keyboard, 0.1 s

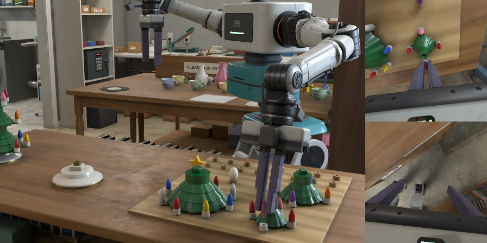R -114 171 1728, 0 100 0, -38 0 93, 128. L 166 380 882, -14 97 -22, 85 0 -53, 12. Base. Camera 1203, 0 23 97, 100 0 0

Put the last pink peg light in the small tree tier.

L> f6 x4
